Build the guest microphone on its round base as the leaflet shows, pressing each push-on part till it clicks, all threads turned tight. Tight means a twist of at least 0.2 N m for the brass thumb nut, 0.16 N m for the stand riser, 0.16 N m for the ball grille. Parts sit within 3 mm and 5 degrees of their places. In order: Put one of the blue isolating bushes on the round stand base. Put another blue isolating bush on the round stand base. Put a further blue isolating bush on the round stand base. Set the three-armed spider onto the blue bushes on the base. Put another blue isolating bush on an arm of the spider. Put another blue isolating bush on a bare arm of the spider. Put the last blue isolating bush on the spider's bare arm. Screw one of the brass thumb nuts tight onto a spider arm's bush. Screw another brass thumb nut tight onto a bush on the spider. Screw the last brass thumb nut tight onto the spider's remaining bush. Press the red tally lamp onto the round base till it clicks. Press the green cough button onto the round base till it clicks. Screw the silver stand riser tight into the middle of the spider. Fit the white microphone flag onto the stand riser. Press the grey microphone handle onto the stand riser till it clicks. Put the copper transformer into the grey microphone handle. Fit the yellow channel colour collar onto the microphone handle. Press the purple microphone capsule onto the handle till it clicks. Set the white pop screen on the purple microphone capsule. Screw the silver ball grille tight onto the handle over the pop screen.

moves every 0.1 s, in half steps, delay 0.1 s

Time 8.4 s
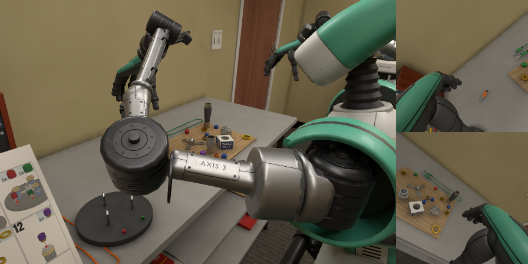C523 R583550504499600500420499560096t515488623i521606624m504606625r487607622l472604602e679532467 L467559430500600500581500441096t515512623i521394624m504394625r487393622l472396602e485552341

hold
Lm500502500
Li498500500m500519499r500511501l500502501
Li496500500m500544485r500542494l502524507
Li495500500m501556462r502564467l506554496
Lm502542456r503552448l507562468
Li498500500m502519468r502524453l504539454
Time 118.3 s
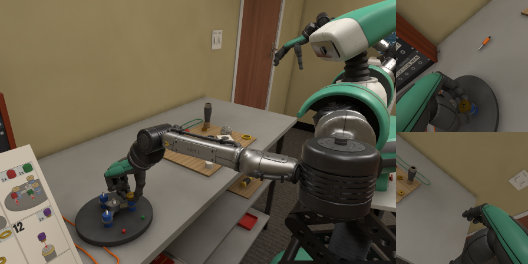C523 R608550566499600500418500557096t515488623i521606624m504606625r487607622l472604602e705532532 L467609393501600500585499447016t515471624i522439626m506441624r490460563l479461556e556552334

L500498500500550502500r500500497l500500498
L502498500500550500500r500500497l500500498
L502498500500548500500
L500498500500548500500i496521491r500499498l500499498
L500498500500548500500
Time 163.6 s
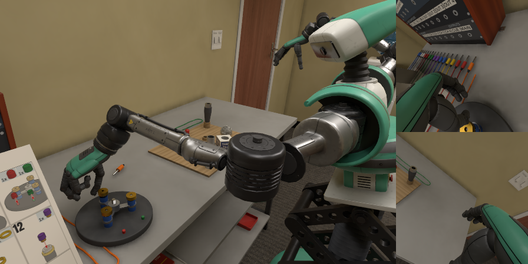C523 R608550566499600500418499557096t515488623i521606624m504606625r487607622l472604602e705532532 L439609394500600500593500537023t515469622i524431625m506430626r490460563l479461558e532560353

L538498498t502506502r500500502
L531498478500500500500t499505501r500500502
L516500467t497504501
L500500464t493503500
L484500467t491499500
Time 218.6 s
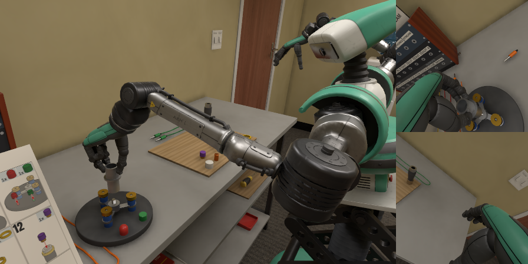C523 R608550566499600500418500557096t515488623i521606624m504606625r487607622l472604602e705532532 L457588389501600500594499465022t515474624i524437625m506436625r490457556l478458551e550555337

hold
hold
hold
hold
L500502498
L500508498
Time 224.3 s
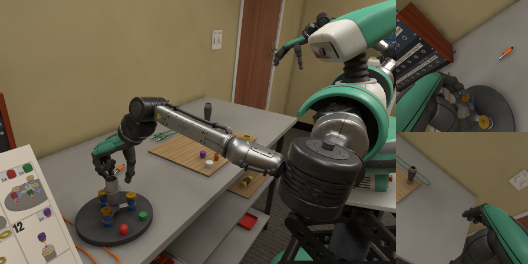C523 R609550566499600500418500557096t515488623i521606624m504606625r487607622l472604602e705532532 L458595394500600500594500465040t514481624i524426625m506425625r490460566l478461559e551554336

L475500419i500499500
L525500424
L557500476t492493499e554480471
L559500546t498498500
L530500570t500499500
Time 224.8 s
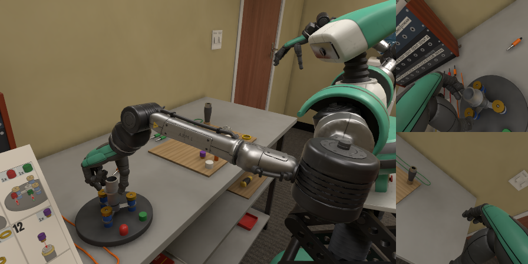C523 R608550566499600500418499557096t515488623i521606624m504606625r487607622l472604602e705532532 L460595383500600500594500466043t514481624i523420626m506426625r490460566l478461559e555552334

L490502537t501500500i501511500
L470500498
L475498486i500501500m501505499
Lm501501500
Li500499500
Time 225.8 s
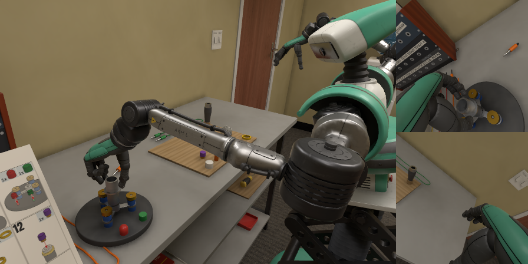C523 R608550566499600500418500557096t515488623i521606624m504606625r487607622l472604602e705532532 L458596388500600500594500465040t515480624i524426625m507426625r490460566l478461559e552554336

L530498496
L534500558
L501500580i500509499
L459500559i500510499
L439498488i500502500m500504500
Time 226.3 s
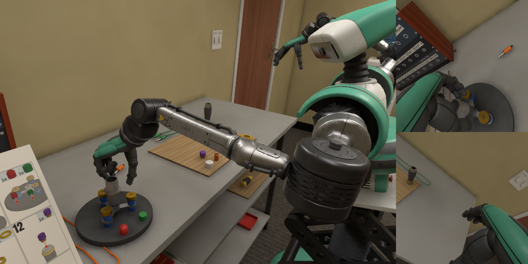C523 R608550566499600500418499557096t515488623i521606624m504606625r487607622l472604602e705532532 L460596393500600500594500465041t515480624i524426625m506424625r490460566l478461559e553553335

L452502431i500499500
L503502420
L546502441t491493500e560478466
L561500512t496496500e543486477
L546498571t499499500
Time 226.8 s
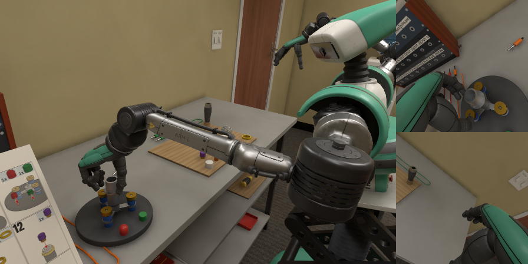C523 R608550566499600500418499557096t515488623i521606624m504606625r487607622l472604602e705532532 L459596382500600500594500465041t516481624i523424625m506426625r490460566l478461559e554553335

L503500586
L462500560i501509500
L441500488i500502500m501504499
L452502429m500501500
L501500418
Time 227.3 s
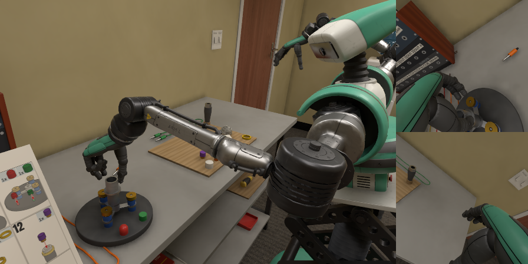C523 R609550567499600500418500557096t515488623i521606624m504606625r487607622l472604602e705532532 L454596392501600500594499465042t521483625i524426625m506426625r490460566l478461559e548556338

L544500441t491494500
L561500512t496496500
L548498571t499499500m500499500
L503500586
L460502561i501509500m501505499
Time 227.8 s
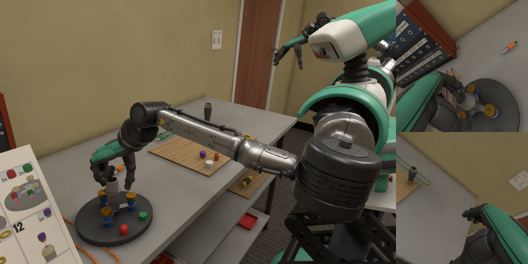C523 R608550565499600500418500557096t515488623i521606624m504606625r487607622l472604602e705532532 L462596390500600500594500466045t515481625i523422626m505419627r490460566l478461559e556552334

L439498488i500502500m501504499
L454502429
L503500418i500499500
L544500441t491494499
L561500512t496496499e545482477
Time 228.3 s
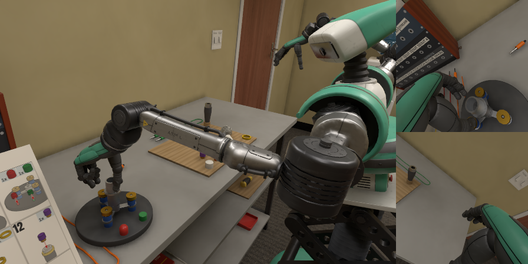C523 R608550566499600500418499557096t515488623i521606624m504606625r487607622l472604602e705532532 L455596383500600500594500465042t516483625i524426626m507426625r490460566l478461559e551554337

L548498571t499499500e508504496
L503500586i501507499e463518518
L460502561i500510499e436528534
L441500488i500502499m500504499
L454500431m500501500
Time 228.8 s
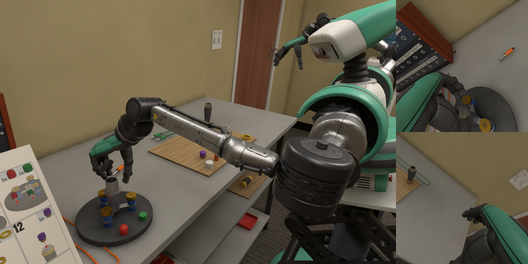C523 R609550566499600500418500557096t515488623i521606624m504606625r487607622l472604602e705532532 L456596395501600500594499465040t514481624i524427625m507425625r490460566l478461559e550555337

L501500420i500499500
L544500441t491493499
L561500512t497496499
L548498571t500499500
L503500586
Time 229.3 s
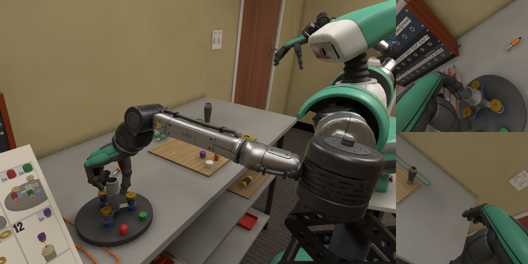C523 R608550565499600500418499557096t515488623i521606624m504606625r487607622l472604602e705532532 L461596384500600500594500466045t515480624i522416626m506425625r490460566l478461559e556551334

L460502561i501510500
L439498488i500502500
L454500429
L501500418i500499500
L544500439t491495500
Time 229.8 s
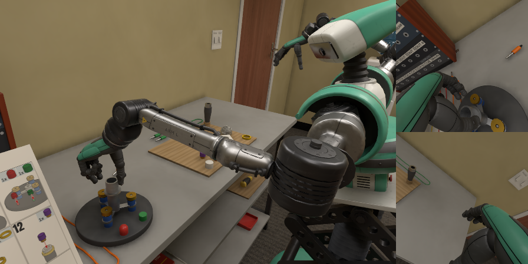C523 R609550567499600500418500557096t515488623i521606624m504606625r487607622l472604602e705532532 L453596387501600500594499465046t526487625i524426625m506426625r490460566l478461559e548555338

L561500512t494495499e545480477
L548498567t498499500e510500495
L510500562
L477502523i501512499m501500500
L472498496i500509499
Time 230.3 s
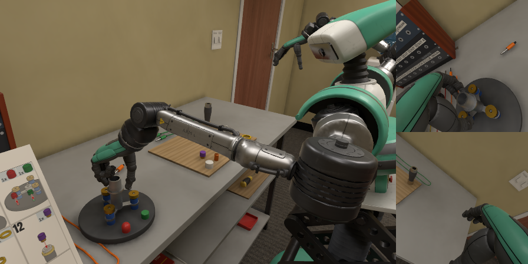C523 R608550566499600500418500557096t515488623i521606624m504606625r487607622l472604602e705533532 L460597389500600500594500466042t515481625i524423626m506425625r490460566l478461559e555552334

L485498491i500502500
Li500499501
hold
Lt500497500i500502500m500502500
L502500508t500494500i500507500m500505500
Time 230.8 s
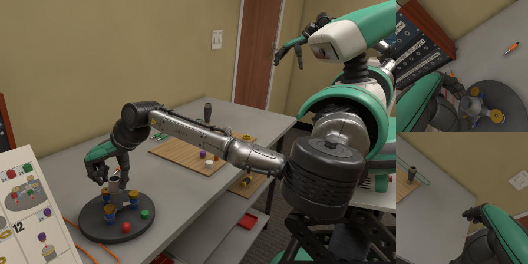C523 R608550566499600500418499557096t515488623i521606624m504606625r487607622l472604602e705533532 L457596388500600500594500465040t515481625i524426626m506426625r490460566l478461559e552553336

L505500514
Lt500494500i500506500m500505500
L502500504t500494500i500507500m500505500
Lt500499500i500507500m500505500
L500500500500502500500i500502500m500505500
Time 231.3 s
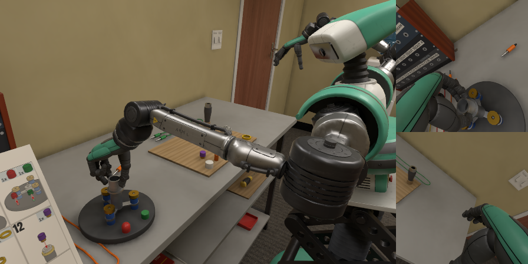C523 R608550566499600500418499557096t515488623i521606624m504606625r487607622l472604602e705533532 L458597390500600500594500465026t514474625i524435626m506433625r490460566l478461559e552553336

L500500500500516500500i500501499m500505500
L500500500500532500500m500505500
L500500500500542500500t501486497i499510498m500504498r500500499
L500500500500544500500t502475493i498515496m500508496r500500497l501500497
L502500502500544500500t501472491i497517495m500509495
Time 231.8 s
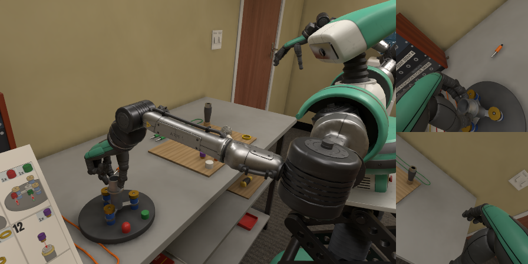C523 R608550566499600500418500557096t515488623i521606624m504606625r487607622l472604602e705533532 L458597390500600500583500445023t516475625i524436626m506437625r490460566l478461559e551554336

L502500502500544500500t501472490i497518494m500510495r500500497
L502500502500544500500t500470489i497520493m500511495r500500497l501499498
L502500502500544500500t499467487i497522492m500512494r500500497l501499498
L502500504500544500500t497466486m500512494r500500497l500500498
L502498504500544500500r500500497l500500498
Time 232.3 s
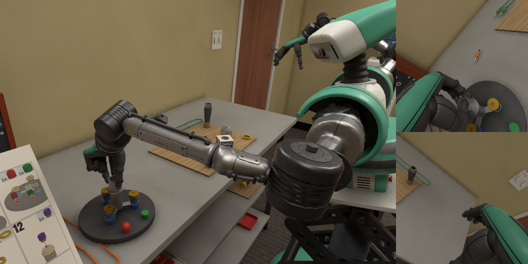C523 R608550566499600500418499557096t515488623i521606624m504606625r487607622l472604602e705533532 L458597390500600500556500417020t520472625i525436626m505439624r490460561l479460555e547556339

L504498504500534500500t495467486l500500498
L504498504500524500500r500499497l500499498
L504498504500518500500
L504498504500516500500t493467486l500499499
L502498502500496500500r499499499l500499499
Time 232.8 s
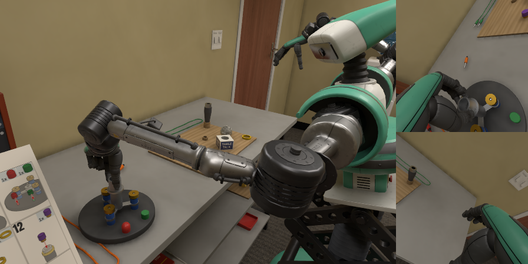C523 R608550566499600500418500557096t515488623i521606624m504606625r487607622l472604602e705533532 L458597390500600500535500406019t521472624i525436626m505439624r491459557l479459552e542559342

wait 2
Lt492467486r500499499
hold
Lt495481494i497512496m501507497
Lt500498500i500501500m500501500r500501500
L500500500t500501500i500499500m500499500
L502500500t500501500i500498500m500498500
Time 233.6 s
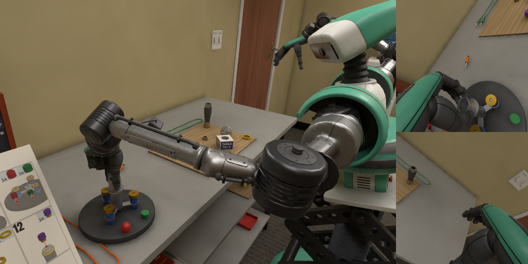C523 R608550566499600500418500557096t515488623i521606624m504606625r487607622l472604602e705533532 L458597390500600500539500408021t520473625i525436627m505439624r490458556l478458551e543559342

L502498500t499501500i500498500m500497500
Lt499502500i500497500m500497500
L500490500t498506499i500492499m500491500r500500503l500501501
L500476500t496511499i499488499m501486500r500501503l500502505
L507464512t496514500i499485499m501483501r500501507l500501504
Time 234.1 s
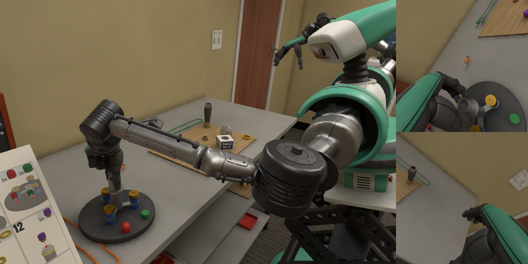C523 R608550566499600500418500557096t515488623i521606624m504606625r487607622l472604602e705533532 L458596390500600500538500407030t520477625i525431626m505433625r490459557l478459551e543559342

L524460535t497516500i499484499m501482500l500501503
L542468558500502500500t498512500i499487499l501502503
L555486575500504500500i500493500m500493500r500500502l501501503
L561502586500506500500i500497500r500500502l501501503
L564510590r500500502
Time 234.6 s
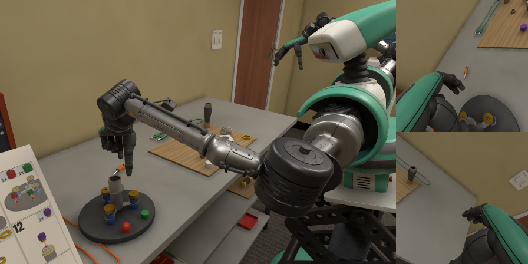C523 R608550566499600500418500557096t515488623i521606624m504606625r487607622l472604602e705533532 L465589401499600500537500407071t515496624i524410625m506411625r490460564l479462557e544557341

L564512588500504498500l500500501
L566512588500506498500l500499501
L566512590500506500500
L564512588502506500500
L564514588502506498500
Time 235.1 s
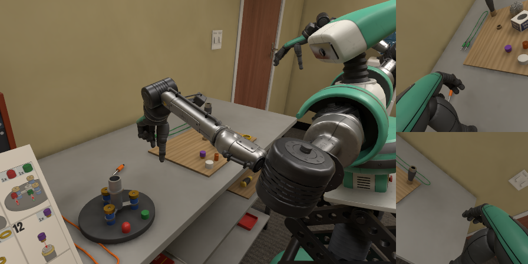C523 R608550566499600500418500557096t515488623i521606624m504606625r487607622l472604602e705533532 L482592424500600499533499405072t515497624i524410625m506410625r490460566l479461559e544557341

L564514588500506498500
L564512588500506500500
L564512588500506500500
L564512590500506500500e459522543
L564512590
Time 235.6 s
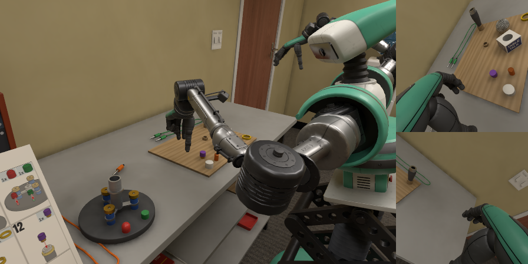C523 R608550566499600500418500557096t515488623i521606624m504606625r487607622l472604602e705533532 L499595447500600499528499404072t515497624i524410625m506410625r490460566l479461560e536563348

L564510588500504500500
L566512588
L564512588502504500500
L564512588
L564514588
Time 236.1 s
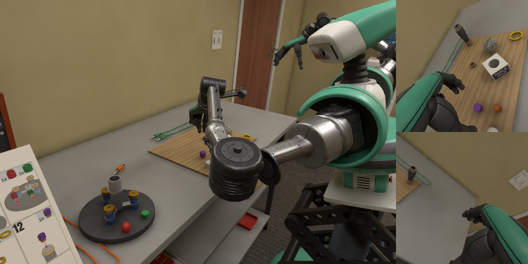C523 R608550566499600500418499557096t515488623i521606624m504606625r487607622l472604602e705533532 L516599470500600499524499403072t515497624i524410625m506410625r490460566l479461560e525569365

L566514588500500500500e472518594
L561516584e478514594
L557520577e485514585
L541528556
L522528529
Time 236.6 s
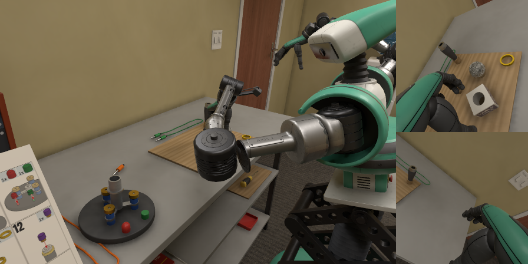C523 R609550566499600500418500557096t515488623i521606624m504606625r487607622l472604602e705533532 L532603492500600499524499403072t515497624i524410625m506410625r490460566l479461560e518575389

L506524508
L500514498
hold
hold
hold
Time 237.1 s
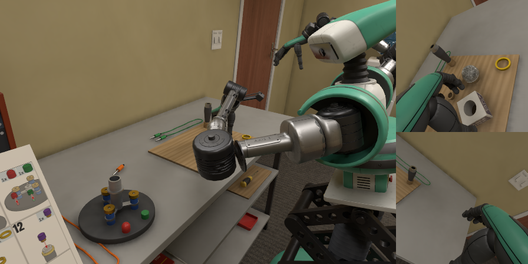C523 R608550566499600500418499557096t515488623i521606624m504606625r487607622l472604602e705533532 L535608496500600499524499403072t515497624i524410625m506410625r490460566l479461560e518577392

L502514500t500494500i500506500m500505500
L504530500
L504538498i500506500m500505500
L502532498t500495500i500506500m500505500
L500520500t500495500i500505500m500505500
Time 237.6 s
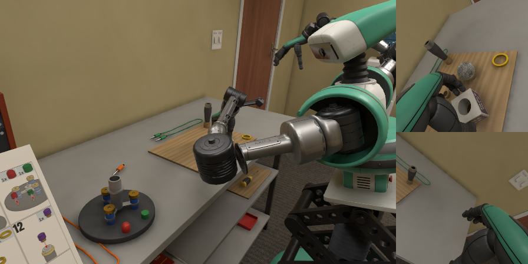C523 R608550566499600500418500557096t515488623i521606624m504606625r487607622l472604602e705533532 L535614496500600499524499403061t515491624i524416625m506415625r490460566l479461560e519579392

Li500505500m500505500
Lt500496500i500505500m500505500
Lt500501500i500500501m500502500
Lt500495500i500502500
Lt501488499i499504500m500504499r500500497l500500497
Lt501483498i499507499m500506498l501500497
Lt501485498r500500497
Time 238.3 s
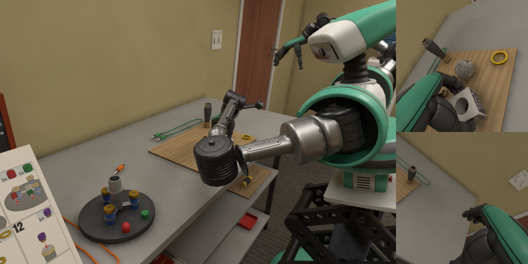C523 R608550566499600500418500557096t515488623i521606624m504606625r487607622l472604602e705533532 L535616496500600499524499403053t515488624i524421626m506420626r490460565l479461559e519580391

Lt501485498i500509499m500508498r500500497l501499498
Ll500500498
L500496498r500500497l500500498
L500482498500498500500r500500497l500500498
L496468492
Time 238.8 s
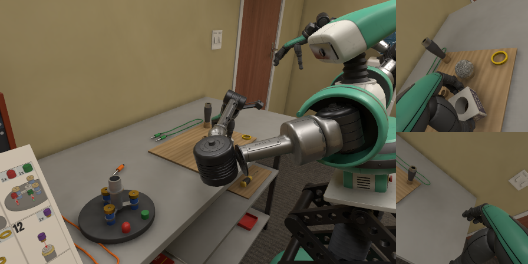C523 R608550566499600500418500557096t515488623i521606624m504606625r487607622l472604602e705533532 L535615496500600499524499403051t515487624i524421626m506420625r490460561l479460555e519580391

L476460469500494500500r500499497l500499498
L454460443500490500500
L441464423500486500500
L435470416500484500500r499499499l500499498e519468413
L435474416500482500500e525466412
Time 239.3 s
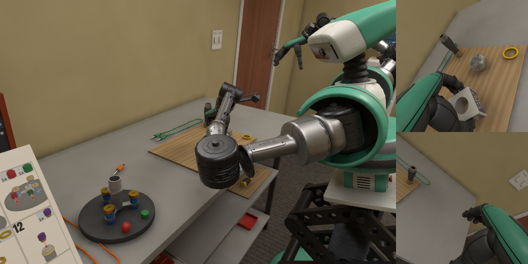C523 R608550566499600500418500557096t515488623i521606624m504606625r487607622l472604602e705533532 L527606486500600499531499405051t515487624i524421626m506420625r490459557l479459552e520576381

L435476416500480500500e531468416
L437478414498480500500r500498499e535470422
L435478414498480500500
L437478414500480500500
L437478414500478500500
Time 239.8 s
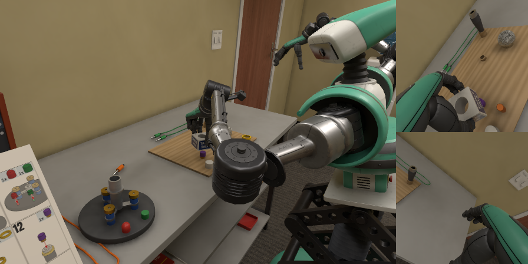C523 R608550566499600500418500557096t515488623i521606624m504606625r487607622l472604602e705533532 L510600463500600499547499412051t515487624i524421626m506420625r490457556l478458551e528567359

L437476414498478500500
L437474414498478500500
L439476414500478500500
L436476412500478500500
L439474414500480500500
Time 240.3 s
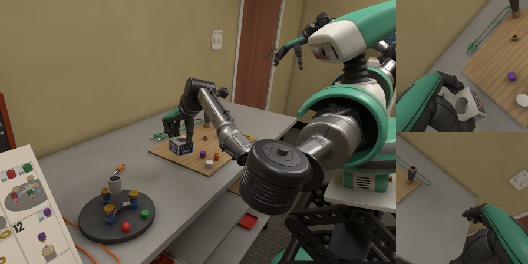C523 R608550566499600500418500557096t515488623i521606624m504606625r487607622l472604602e705533532 L493594441500600500563499422051t515487624i524421626m506420625r490457556l478458551e540560345

L439472414500480500500
L441472413498480500500
L440474411498482500500
L440472411500484502500
L440472411500486502500
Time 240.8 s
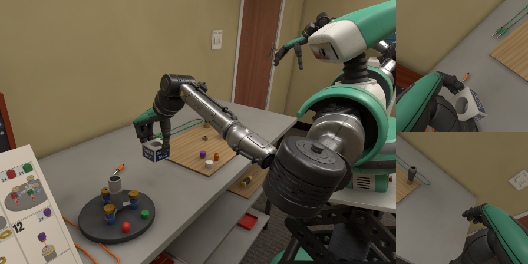C523 R608550566499600500418500557096t515488623i521606624m504606625r487607622l472604602e705533532 L477587418501600500576499435051t515487624i524421626m506420625r490457556l478458551e548555338

L440472411500490500500
L443474413498494500500
L447482419
L456494433
L473512460500500500500
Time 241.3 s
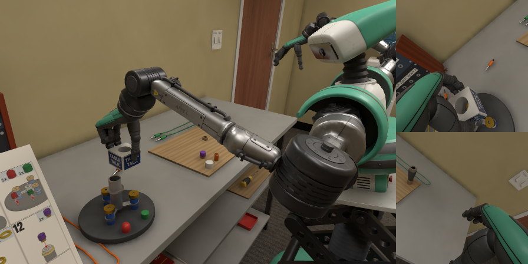C523 R608550566499600500418499557096t515488623i521606624m504606625r487607622l472604602e705533532 L462581396500600500581499441051t515487624i524421626m506420625r490457556l478458551e549554338

L491522485
L500518498
hold
hold
hold
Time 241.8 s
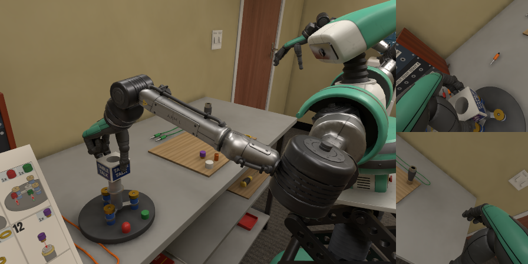C523 R608550566499600500418499557096t515488623i521606624m504606625r487607622l472604602e705533532 L459584390501600500581499441051t515487624i524421626m506420625r490457556l478458551e549554338

L500500500
L500504500500498500500
L500508498502496500500
L500510498502496500500
L500512500502496500500e500506498
L500512500
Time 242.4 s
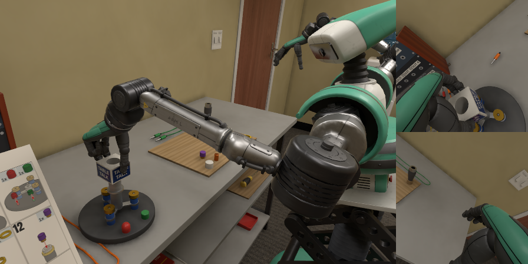C523 R608550566499600500418500557096t515488623i521606624m504606625r487607622l472604602e705533532 L459586390501600500582500443051t515487624i524421626m506420625r490457556l478458551e550554337

L500510500
L500512500
L500510500
L500512500
L500512500
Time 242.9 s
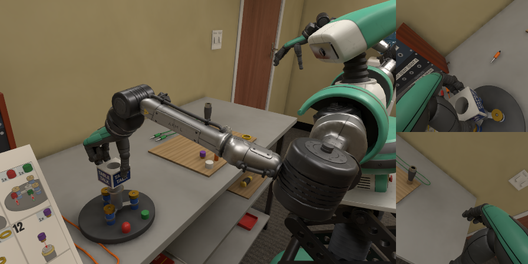C523 R608550566499600500418500557096t515488623i521606624m504606625r487607622l472604602e705533532 L458589390501600501583500444051t515487624i524421626m506420625r490457556l478458551e550555337

L502512500
L502510500
L500510500
L500510500
L500512500
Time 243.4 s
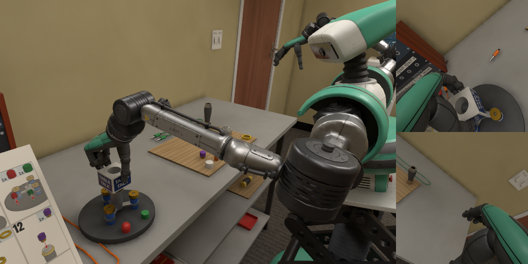C523 R608550566499600500418500557096t515488623i521606624m504606625r487607622l472604602e705533532 L459592390501600501582500443051t515487624i524421626m506420625r490457556l478458551e551555336

L500512500
L500510500
L500508500
hold
hold
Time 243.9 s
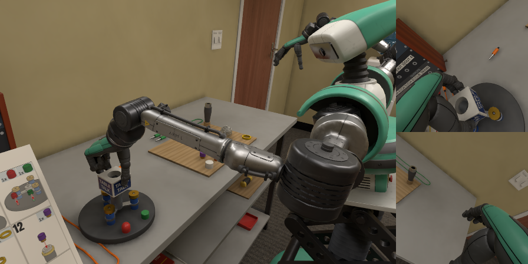C523 R608550566499600500418499557096t515488623i521606624m504606625r487607622l472604602e705533532 L458595390500600501583500444051t515487624i524421626m506420625r490457556l478458551e551555336

hold
Lt500489499i499506499m500505499
L500504500t500497500i500502500m500502500
Lt500501500i500499500m500499500
L500500500t500501500i500498500m500499500
L500486498t500502500i500498500m500498500
L502468504t500502500i500497500m500497500
L512460531500504500500t500504500i500497500m500496500
L524466563500508500500t500502500i500497500m500497500r500501501l500501501
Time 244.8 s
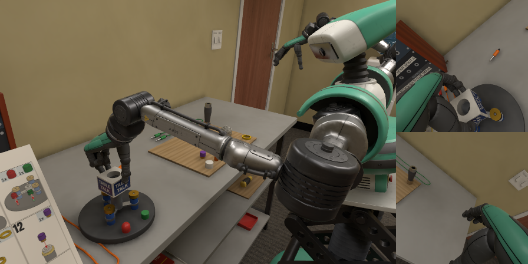C523 R608550566499600500418500557096t515488623i521606624m504606625r487607622l472604602e705533532 L459591391501600501582500443058t515490624i524417626m506417625r490457556l478458551e551555337

L531480584500508500500r500501502
L536492598500510500500r500502506l500501504
L538498602500512500500r500501504l501501504
L540500604500512500500r500501507l501501506
L540500604500514500500
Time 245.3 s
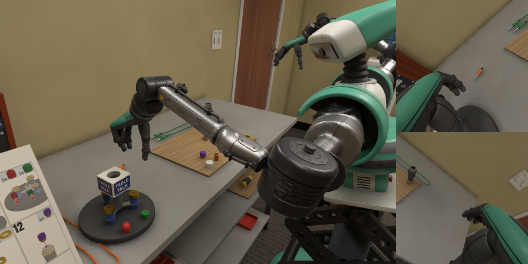C523 R608550566499600500418500557096t515488623i521606624m504606625r487607622l472604602e705533532 L467587414500600501577500436062t515492624i524415626m506415625r490459561l478460555e545557340

L538500602500514500500r500501504l500501504
L538500602500514500500l500500502
L538500602500514500500
L538500602500516500500e453518555
L538500604500516500500e455514557
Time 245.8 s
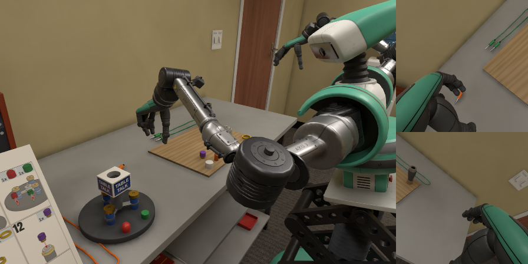C523 R608550566499600500418500557096t515488623i521606624m504606625r487607622l472604602e705533532 L478588441500600500568500427062t515492624i524415626m506415625r490460566l478461559e534562351

L540498604500516500500
L540498602500516500500
L538496602502516500500
L538498602502516500500
L538498602500516500500
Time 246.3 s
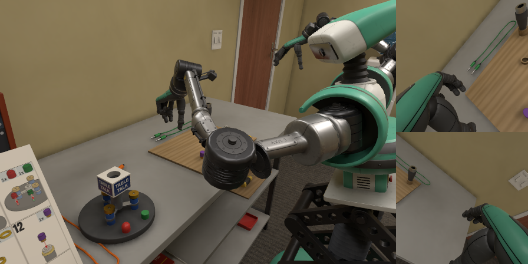C523 R608550566499600500418499557096t515488623i521606624m504606625r487607622l472604602e705533532 L488587468501600500557500418062t515492624i524415626m506415625r490460566l479461559e523566368

L538496602500516500500
L540494602500516500500
L540494602500516500500e485494587
L540494602502514502500
L538494602502514502500
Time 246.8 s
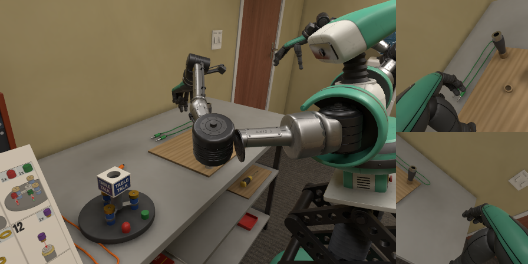C523 R608550566499600500418500557096t515488623i521606624m504606625r487607622l472604602e705533532 L498586495501600499544499410062t515492624i524415626m506415625r490460566l479461559e517567392

L538494602500514500500
L540494602500514500500
L540492602502512502500
L538492602502510502500e524484591
L538492602502510500500e530478590
